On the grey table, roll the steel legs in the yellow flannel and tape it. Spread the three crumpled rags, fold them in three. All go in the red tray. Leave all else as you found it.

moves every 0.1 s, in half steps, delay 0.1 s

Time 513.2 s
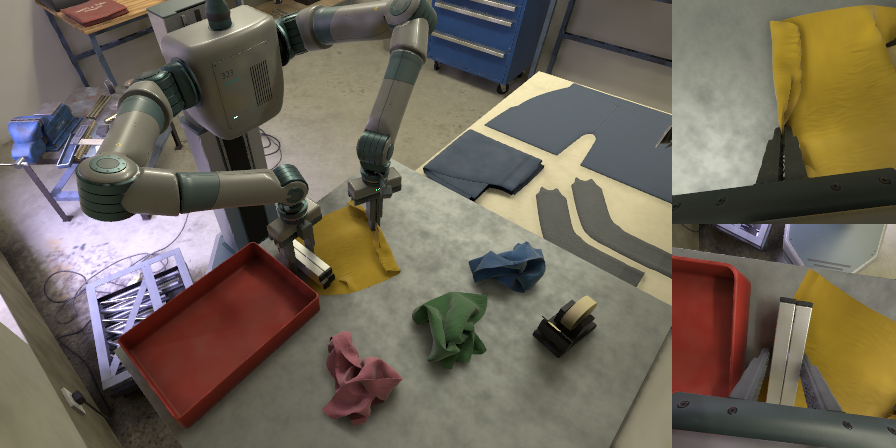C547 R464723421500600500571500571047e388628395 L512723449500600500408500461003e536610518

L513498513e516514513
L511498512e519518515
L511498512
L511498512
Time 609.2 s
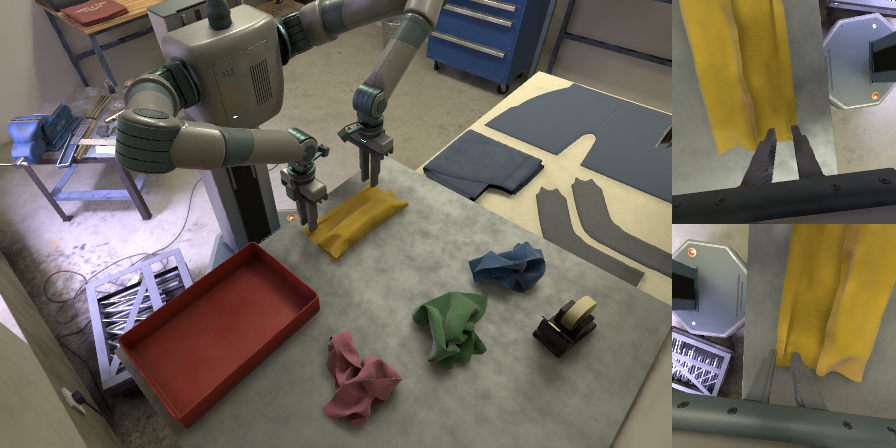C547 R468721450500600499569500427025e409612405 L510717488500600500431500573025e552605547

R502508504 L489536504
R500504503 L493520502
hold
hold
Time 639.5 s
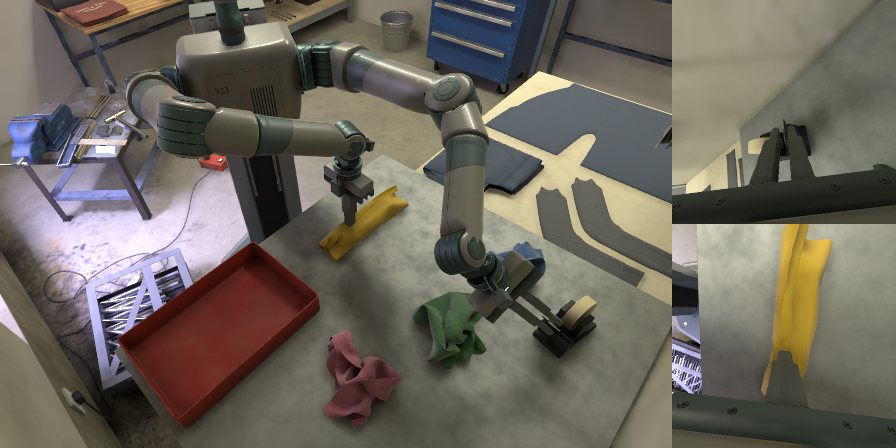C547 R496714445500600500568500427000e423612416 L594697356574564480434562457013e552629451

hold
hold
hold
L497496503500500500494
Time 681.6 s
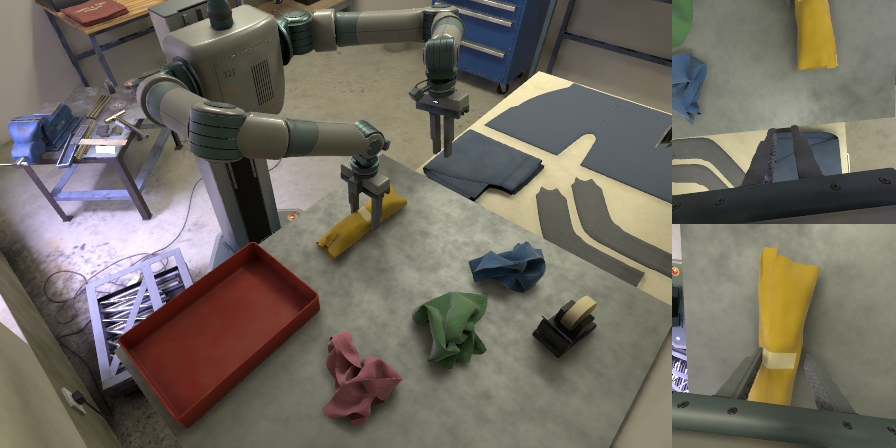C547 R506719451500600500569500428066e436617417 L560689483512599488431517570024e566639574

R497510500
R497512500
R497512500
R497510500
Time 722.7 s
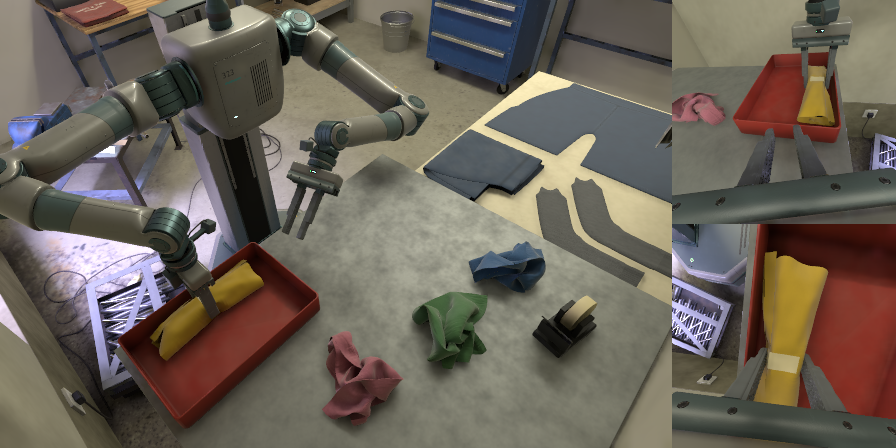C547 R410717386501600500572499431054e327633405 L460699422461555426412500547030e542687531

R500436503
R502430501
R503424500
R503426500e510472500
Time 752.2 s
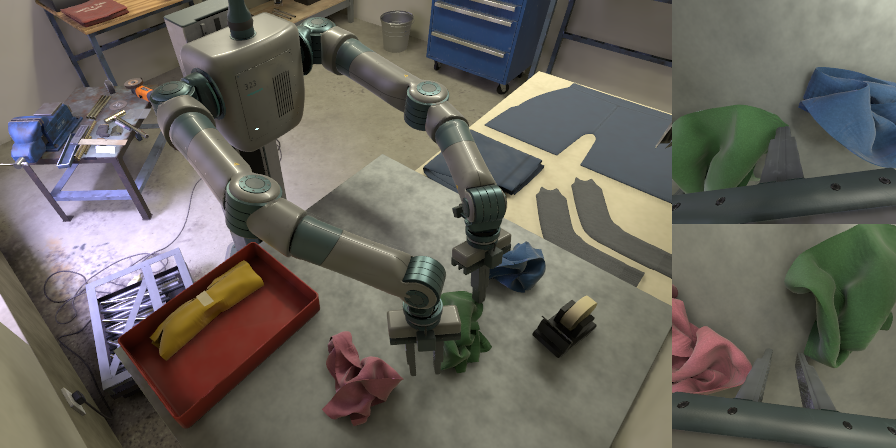C547 R532721345511599487599489496038e450643394 L570724389510597479586502551000e545651487

R499498489503530490503
R500498490503524493500
R498496493502518494500
hold
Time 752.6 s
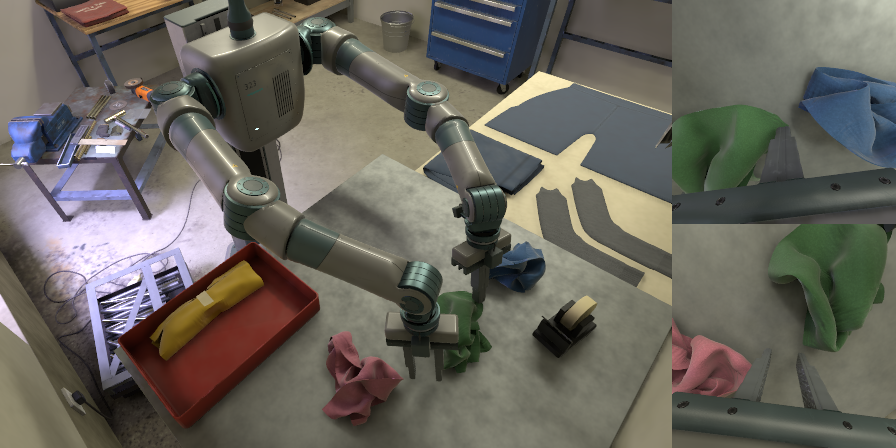C547 R532721343513598487597484481041e449643394 L570724389510597479586502551000e545651487

hold
hold
hold
L495500503500500500510
L492500501500500500516
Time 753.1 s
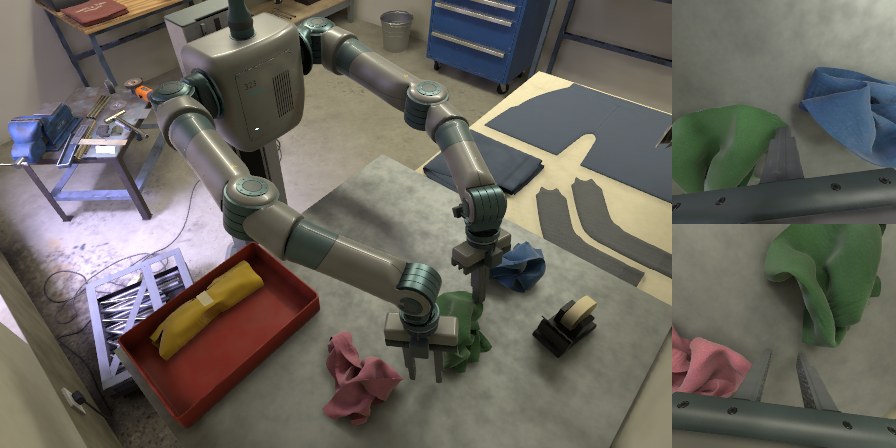C547 R532720342514598487596483478041e449643394 L570724389510597479586502551000e545651487

L488500498
L488500498500500500508
R499498504500502500500 L488500498
L488500498500500500508
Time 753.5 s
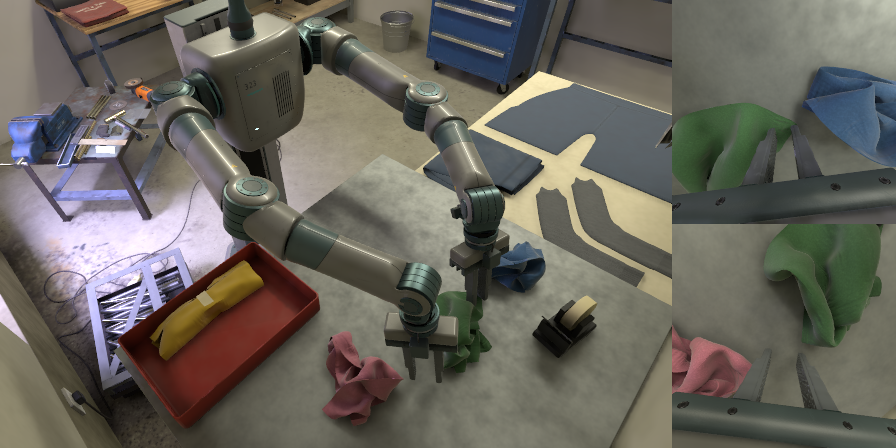C547 R532720342514598487596483478041e449643394 L569724389510597480586502551024e544651486

R499498504 L488500498
L488500498
L490500500501498498500
L492500501504498498500
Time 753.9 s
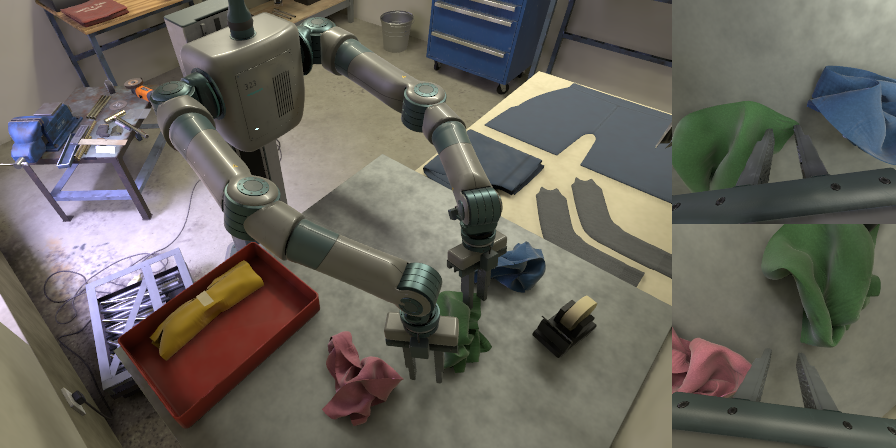C547 R533721342514598487596484477041e449643394 L567724388510597480586502551032e543651485

L495500503504498498500
hold
hold
hold
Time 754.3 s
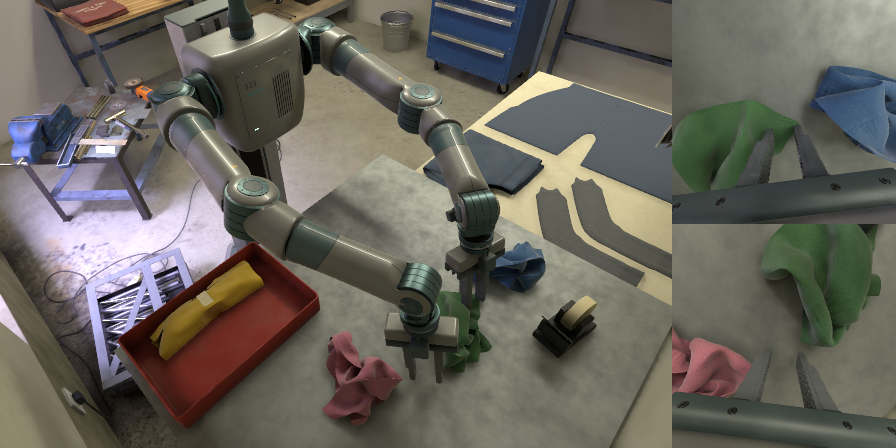C547 R533721342514598487596484478041e449643394 L567724387511598482586500552032e540651483

hold
L497502503
hold
hold
L499504504
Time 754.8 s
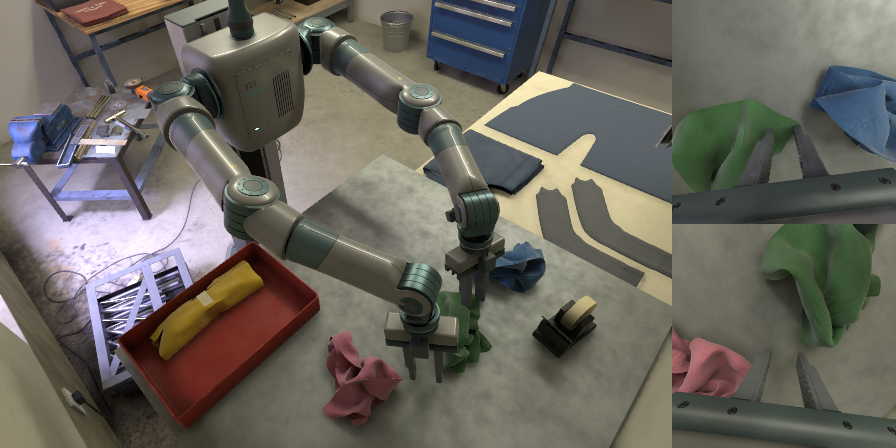C547 R532720342514598487596483478041e449643394 L567724387511598482586500552032e540651483

hold
L499504504500500500495
hold
hold
hold
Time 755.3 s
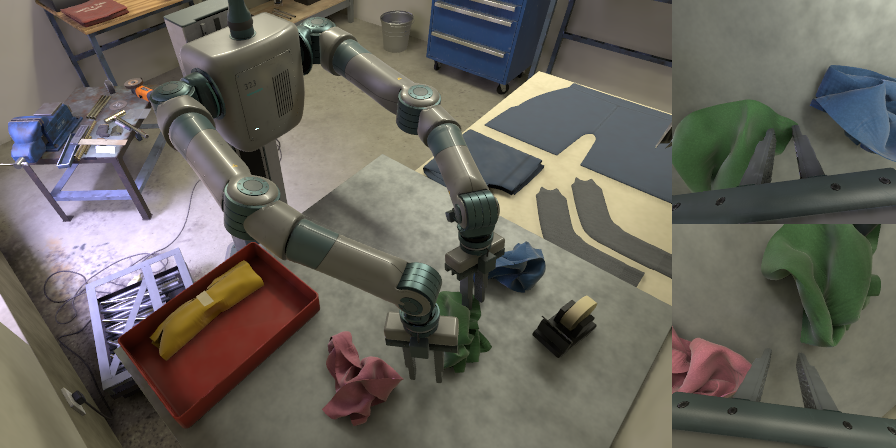C547 R532720342514598487596483478041e449643394 L567724387511598482586500552027e539651483

L498504506500500500495
hold
L498504506500500500495
hold
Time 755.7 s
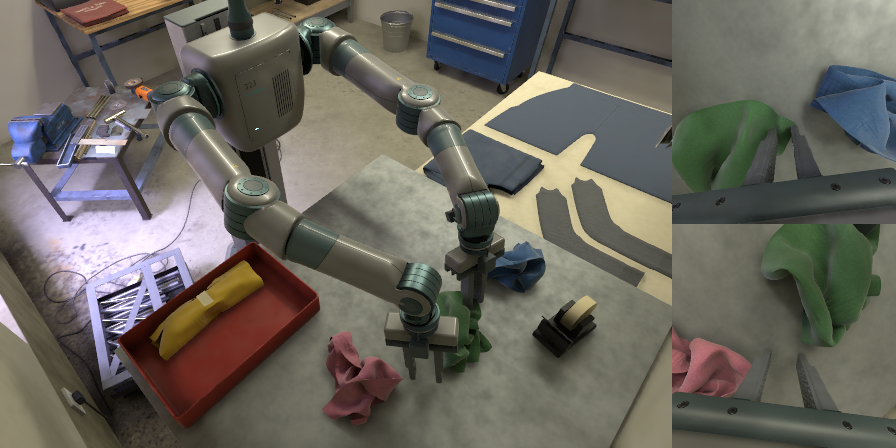C547 R532721342514598487596484478041e449643394 L567724387511598482586499551022e539651483

L501502506500500500496
hold
L501504506500500500496
hold
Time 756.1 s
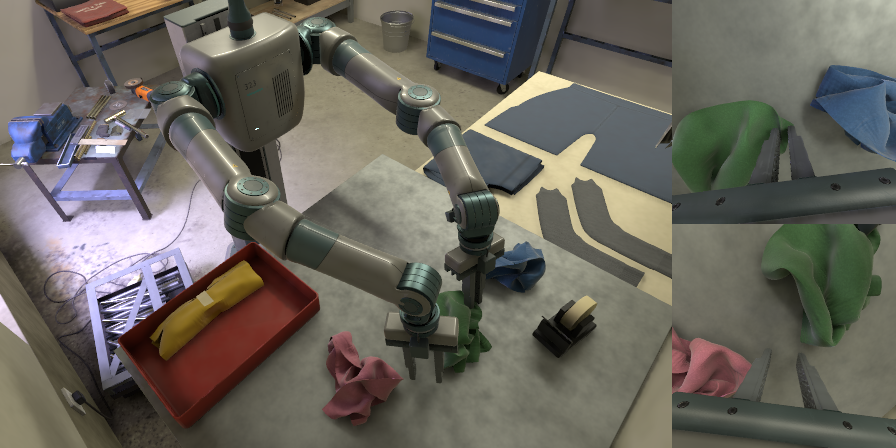C547 R532721342514598487596484478041e449643394 L567724387511598482586499551014e539651482

L498504506499500502497
hold
L499504504500500500506
hold
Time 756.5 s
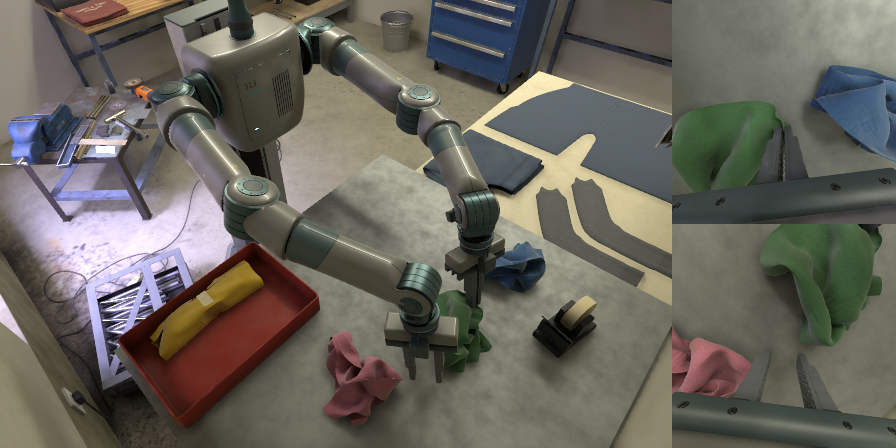C547 R532720342514598487596483478041e449643394 L567724387511598482586500551004e539651483

hold
L499504507500500500497
hold
hold
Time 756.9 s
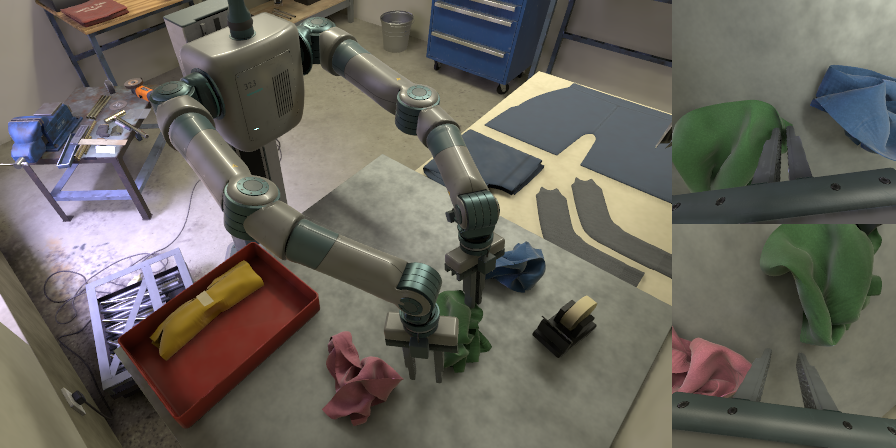C547 R532720342514598487596483478041e449643394 L567724387511598482586499551004e539651482

L499502504500500500506
hold
L499504504500500500497
hold
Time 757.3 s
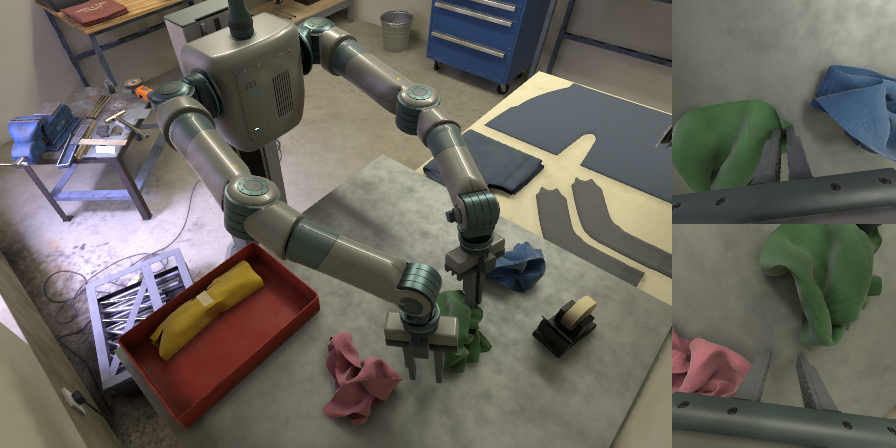C547 R532721342514598487596484478041e449643394 L567724387511598483586499551010e539651482

L499504507497500500504
hold
L499504507500500500495
hold
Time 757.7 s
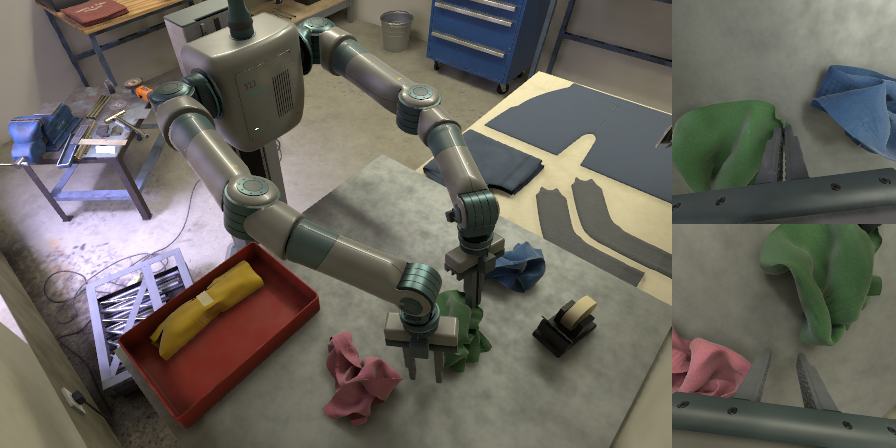C547 R532720342514598487596483478041e449643394 L566724387511598482586500551005e540651483

hold
hold
hold
hold
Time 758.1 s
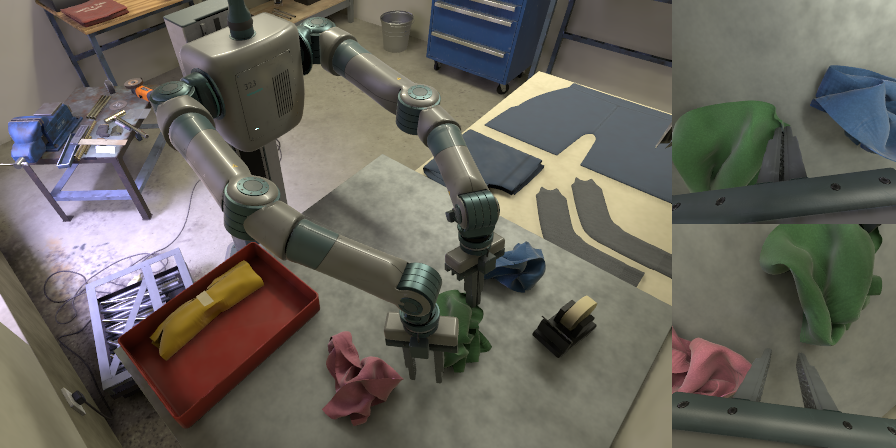C547 R532720342514598487596483478041e449643394 L567724387511598482586499551002e539651483

hold
L499502504
hold
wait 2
R496486502 L497490507497496500500
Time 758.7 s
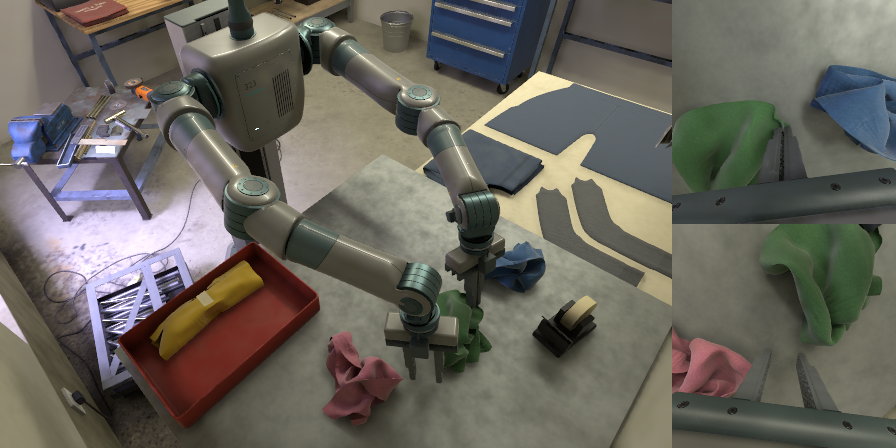C547 R532721342514598487596484478041e449643394 L567724387511598483586499551002e539651482

R493472502498502499500 L492476509496492499500
R490452502 L487452513491486498500
R488438503498504499500e490464497 L482432516491480498500
R483428502498504499500 L479422519490474500500
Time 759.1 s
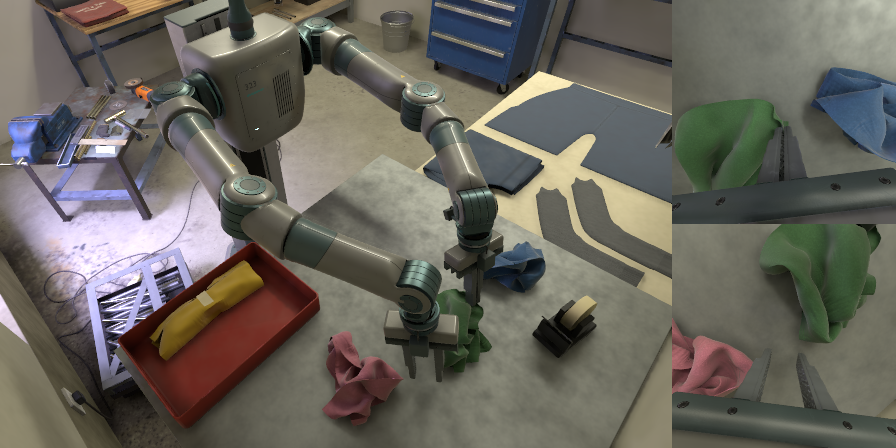C547 R532718342514598486596483477041e448641393 L566721388512597481584500555002e543649485

R482428503498506499500 L477420520490470502500
R479432504498506499500 L477422520491468505500
R477436507501506498500 L477422520489466507500
R473442514504508495500 L478424521491466505500
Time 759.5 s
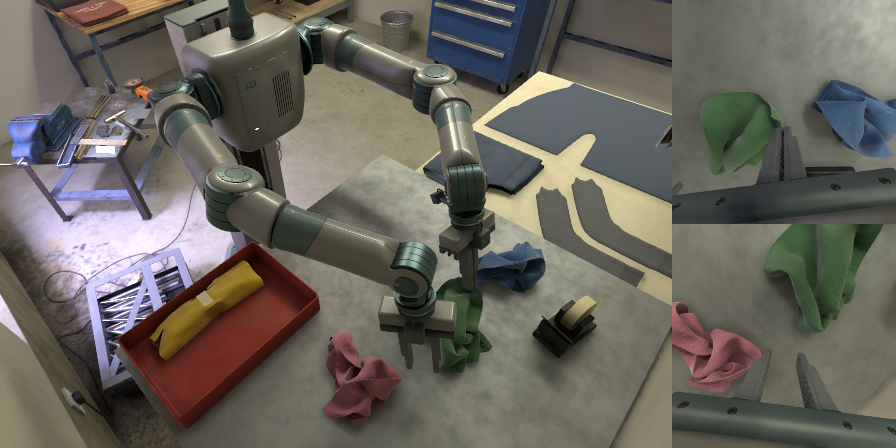C547 R529705342514598485595482474041e442631390 L562707391516596477572505569002e551640492

R468448518509512492500 L477424522489466504500
R462458526513514487500 L477422522489468504500
R456464529518516484500 L478422524489468507500
R452470534519518482500 L479422527490468510500
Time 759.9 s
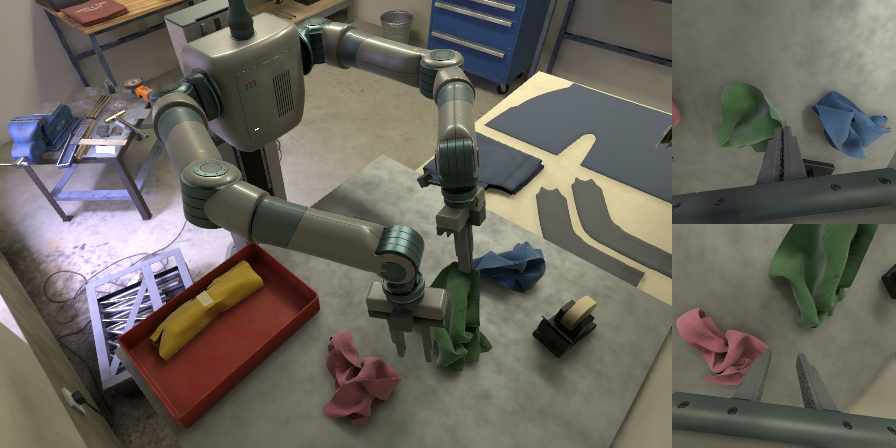C547 R525697344517598487592479468041e434627387 L559696393518595475559510580002e554635496

R450472537521518483500 L480424528488470511500
R450474540521518483500 L479424529488470511500
R449476541521518483500 L481424531488472511500
R449476541519518482500e411500480 L482424532487472513500
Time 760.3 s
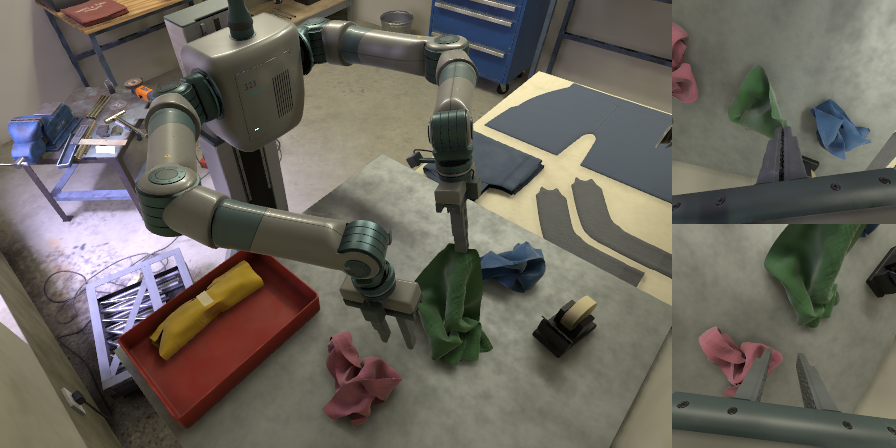C547 R517693349526596496586474456041e418626382 L556684397517594472543518588002e557628501

R448478543519518482500 L484424533487472513500
R449480544521518483500 L484424533487472513500
R452482546521518483500 L484422533487472513500
R454484548523518485500 L482424532489472514500
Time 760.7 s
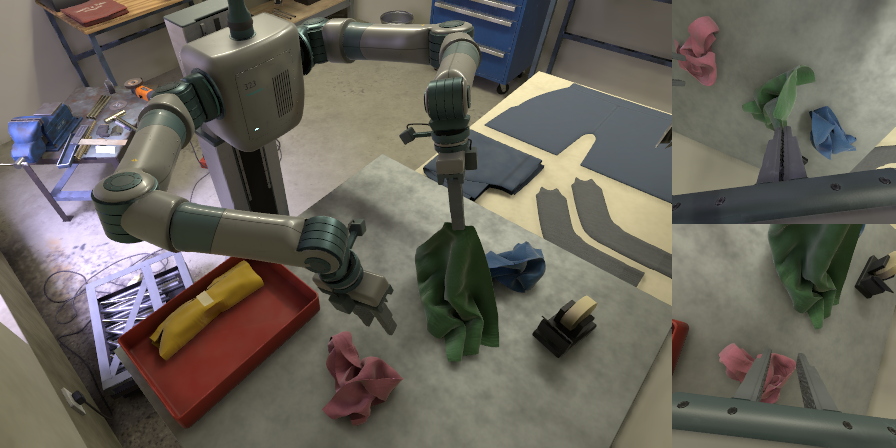C547 R508690356536593503578471444041e402625379 L553671402516593468527527592002e560622507

R457486550523518485500 L484424533489472514500
R458488556523516485500 L484424536490472512500
R461490558524516486500 L487424536488472511500
R461494561523516488500 L489424540488474511500
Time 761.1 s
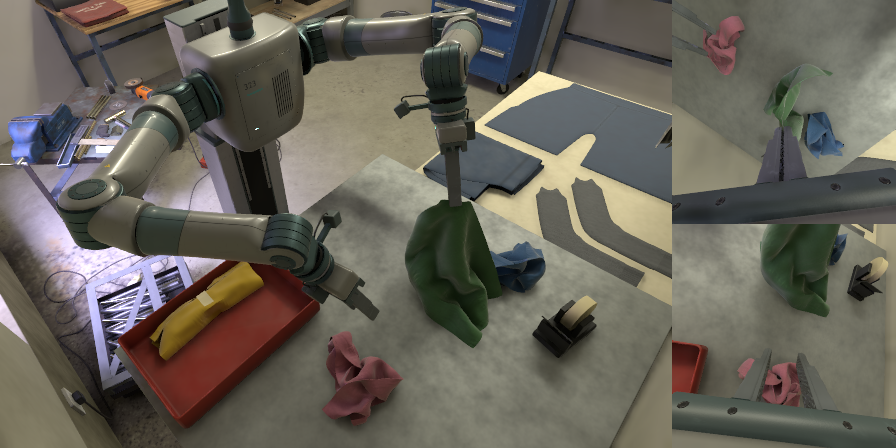C547 R501688364545589509569472433041e387628378 L550659407514592464509535593002e562616512

R464494561523516488500e432514505 L492426539488476511500
R466494562523518488500 L493426541490480510500
R464494561524518486500 L496428543490480510500
R464494561523518485500 L496428546491482508500
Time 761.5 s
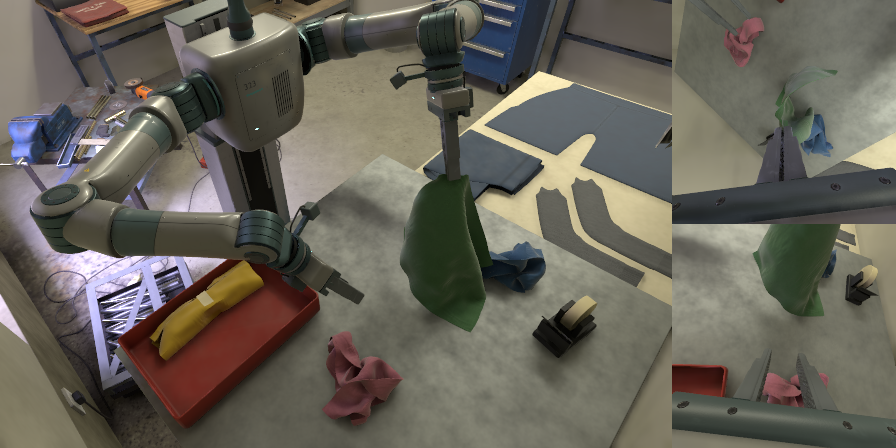C547 R495687374553583516560476423041e375630379 L548647413514591460494541591002e564611518

R464496561523516485500 L498428547491482508500
R464494561523516485500 L498428547490482510500
R464494561524516486500 L499428546490482510500
R464494561524516486500 L501430547490482510500
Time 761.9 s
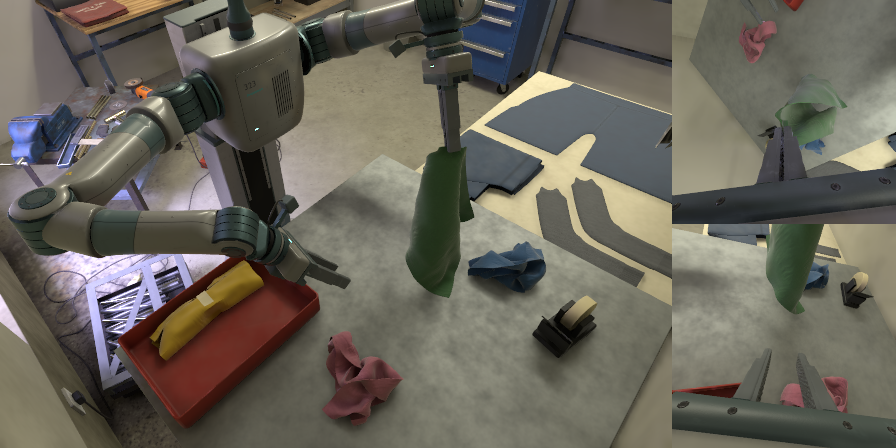C547 R489686383562576520549482415041e363634381 L548635420514589457482545587002e565606524

R464494561523516488500 L499428546491484508500
R464494561523516488500 L499428546491484508500
R465494559521516486500 L499428546491484508500
R466494555521516486500 L499434543491484508500
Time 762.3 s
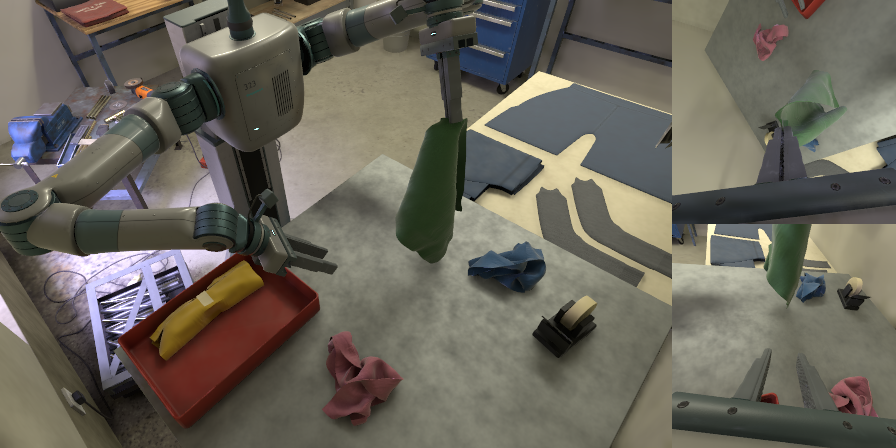C547 R483686393570568523539490409041e351638384 L548623427514587453471549582002e566601531

R471494549520514488500 L500442538492484509500
R476494540515510491500 L501454531495488506500
R483496530511508493500 L501464524496490505500
R491496518 L500478516
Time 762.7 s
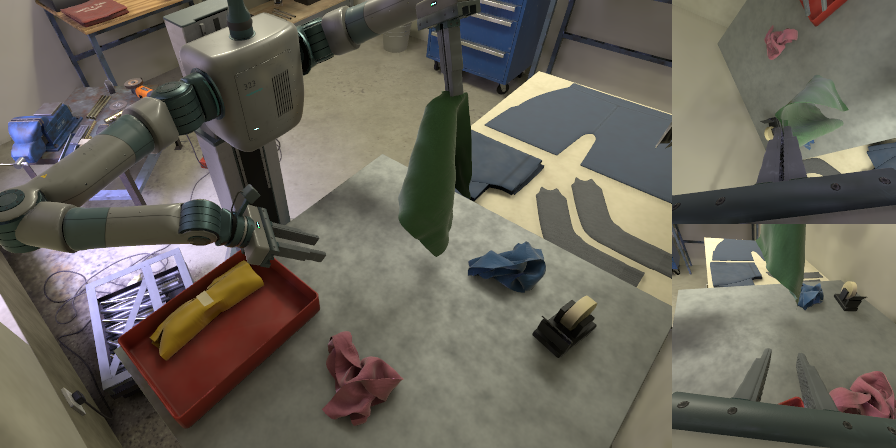C547 R478685401577560523531497405041e342641389 L548613434514586450462551577002e566597536

R496498512
hold
hold
hold
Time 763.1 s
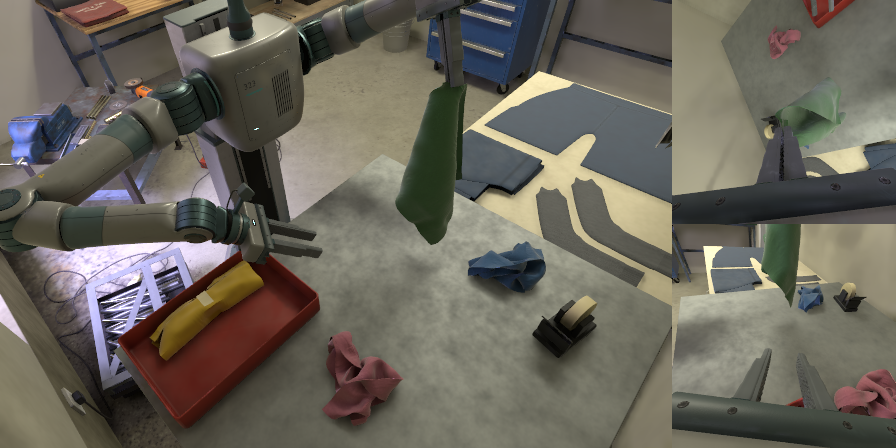C547 R477685403578558523529499404041e340641390 L548611435514585450459551576002e566596537

hold
hold
L502500504
hold
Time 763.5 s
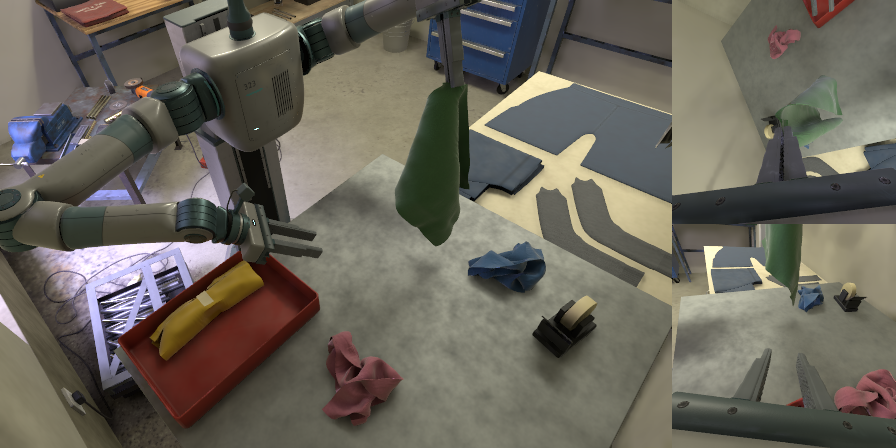C547 R477685403578558523529499404041e339641390 L548611435514585450460551576002e566596537

hold
L500498503
hold
hold
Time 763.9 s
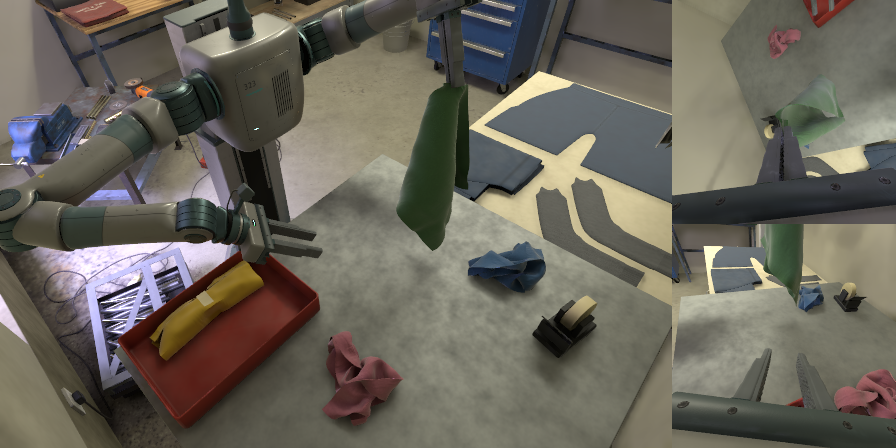C547 R477685403578558523529499404041e339641390 L548611435514585450460551576002e566596537

hold
hold
hold
hold
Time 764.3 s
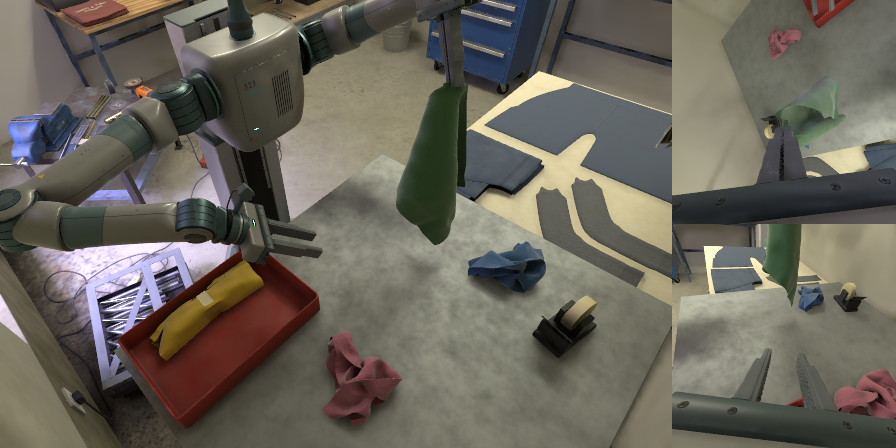C547 R477685403578558523529499404041e339641390 L548611435514585450460551576002e566596537

hold
hold
hold
hold
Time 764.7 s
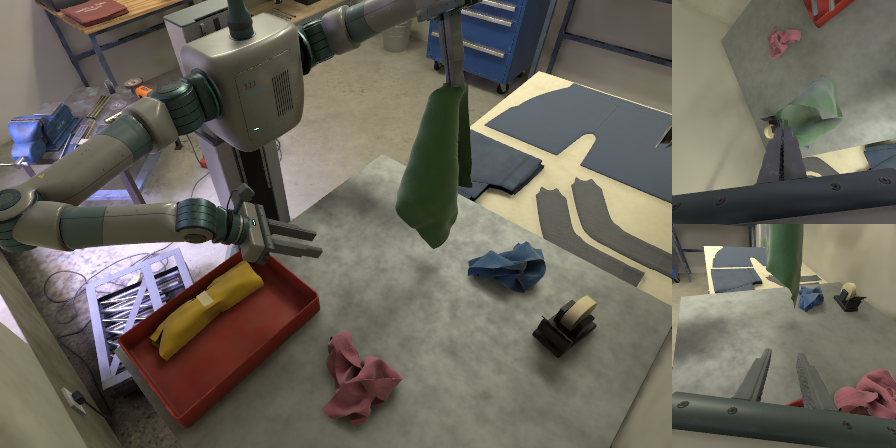C547 R477685403578558523529499404041e340641390 L548611435514585450460551576002e566596537

hold
hold
hold
hold
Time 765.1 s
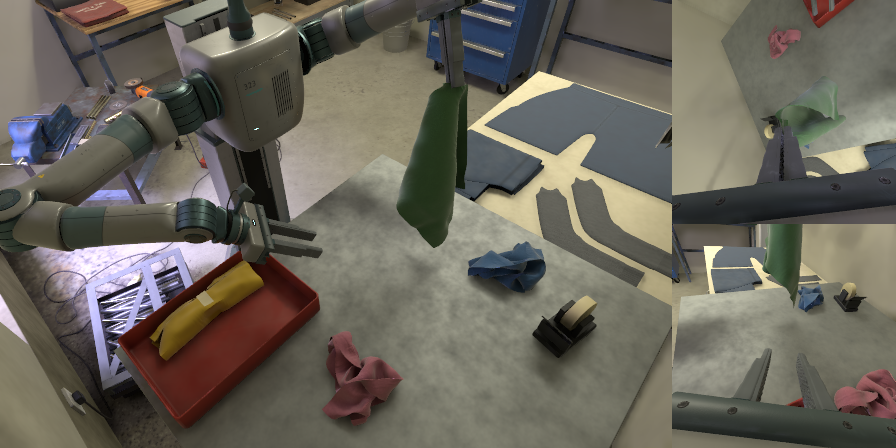C547 R477685403578558523529499404041e340641390 L548611435514585450460551576002e566596537

hold
hold
hold
hold
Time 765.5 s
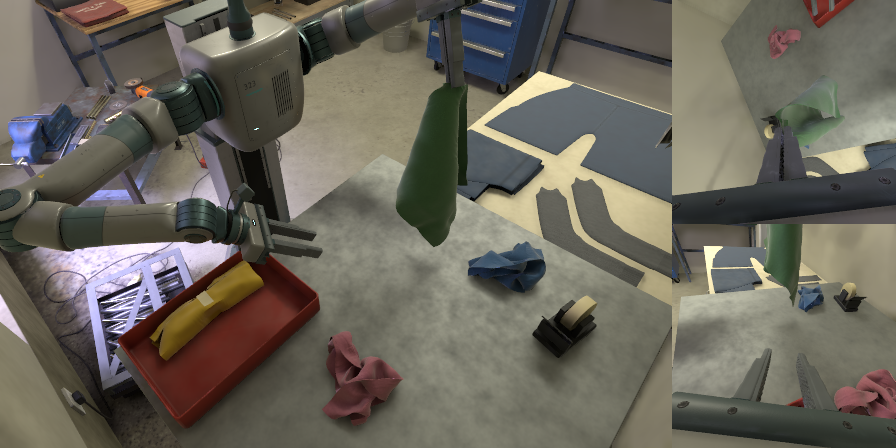C547 R477685403578558523529499404041e340641390 L548611435514585450460551576002e566596537

hold
hold
hold
hold
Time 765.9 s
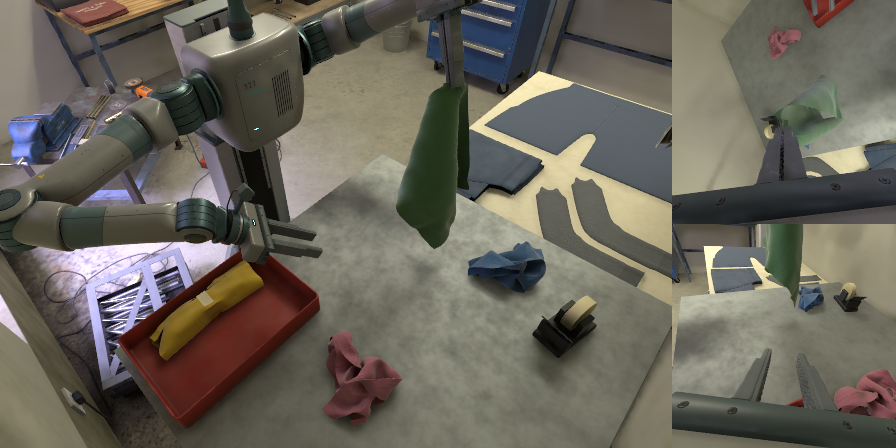C547 R477685403578558523529499404041e340641390 L548611435514585450460551576002e566596537

hold
hold
hold
hold
